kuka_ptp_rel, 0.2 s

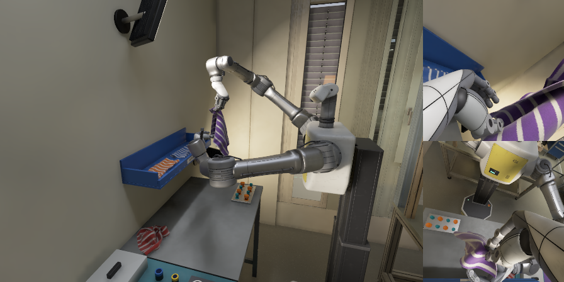R joints 122 43 -74 72 133 -110 -89, 609 -81 642, 41 -19 -89, -81 37 -45, 0, tips 17 43 135, 27 54 136, 6 54 136, -11 51 131. L joints 76 47 -79 94 22 19 150, 655 -84 485, -44 -90 -5, -90 44 -1, 30, tips 15 -28 134, 25 -74 135, 7 -74 135, -11 -74 131. Torso joints 851. Base. Camera 216 1178 831, 31 -91 -28, -95 -32 -1

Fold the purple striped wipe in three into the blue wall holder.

R: GRIP(0.4)
L: GRIP(29.8)
